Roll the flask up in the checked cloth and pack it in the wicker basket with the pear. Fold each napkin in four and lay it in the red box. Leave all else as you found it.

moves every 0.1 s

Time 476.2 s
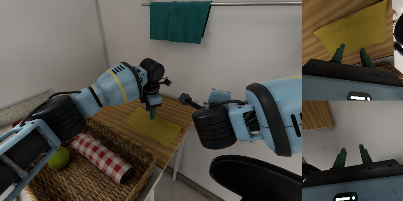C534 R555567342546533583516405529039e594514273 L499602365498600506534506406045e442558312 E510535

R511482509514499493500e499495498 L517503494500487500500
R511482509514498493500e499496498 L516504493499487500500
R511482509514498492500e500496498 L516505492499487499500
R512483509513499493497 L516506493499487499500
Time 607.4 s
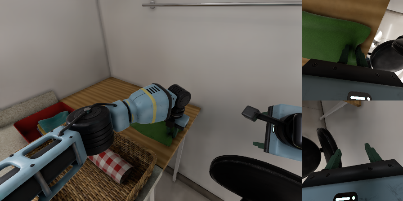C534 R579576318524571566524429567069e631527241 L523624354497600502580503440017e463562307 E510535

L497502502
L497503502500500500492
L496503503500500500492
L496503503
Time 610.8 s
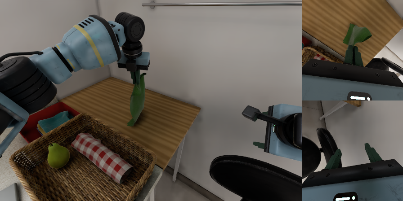C534 R579576318524571566524429567069e631527241 L483567377502597523599502484004e431535311 E510535

L476488511505488496500
L475490510504489496500
L476492510504489496500
L476491511504488495500
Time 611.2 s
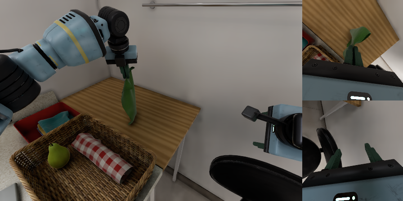C534 R579576318524571566524430567069e631527241 L472563381504595530600496502004e422533310 E510535

L476491511503488494500
L475492511502488493500
L475493512502487493500
L475493512503487493500
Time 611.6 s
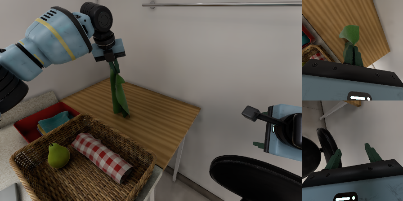C534 R579576318524571566524429567069e631527241 L463559386507594533597486518004e416534309 E510535

L475494511503487493500e484498495
L474495510502487492500
L473496510502487492500
L474498510502488492500
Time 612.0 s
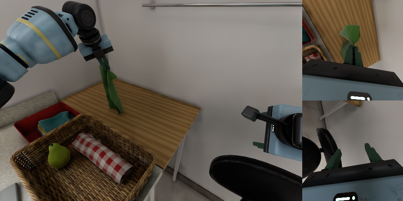C534 R579576318524571566524430567069e631527241 L450557391511591539588473538004e409534307 E510535

L473498510503488492500
L471499511504487492500
L470500511504486492500
L469501511504486491500
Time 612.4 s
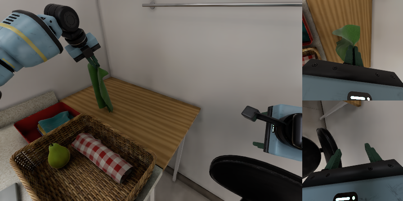C534 R579576318524571566524429567069e631527241 L437557396514588546575460553004e402536305 E510535

L468502510504486491500
L468503509503487491500
L470503506502489492500e484503492
L472503503502491493500
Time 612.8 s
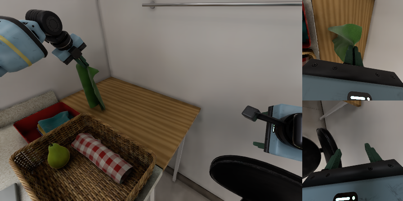C534 R579576317524571566524430567069e631527241 L423558399516584552558449564004e395539302 E510535

L475505499501494495500
L478507495499496496500
L478512492497498497500
L478516489496499498500
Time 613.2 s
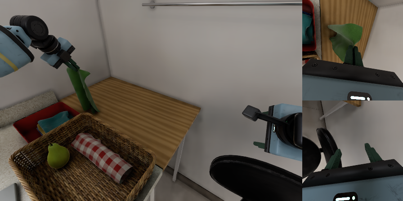C534 R579576317524571566524429567069e631527241 L413562397518584552551447568004e388541298 E510535

L478520486495499499500
L478522484495500500500
L481522483495500500500
L483521482495500499500
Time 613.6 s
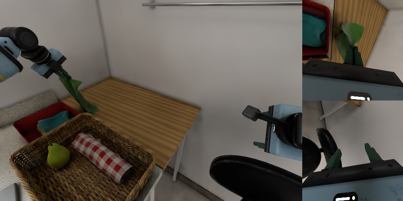C534 R579576317524571566524429567069e631527241 L405570391518587546551452571004e381546293 E510535

L484521482494501499500
L485521482494501499500
L486521481494502499500
L486521480494502499500
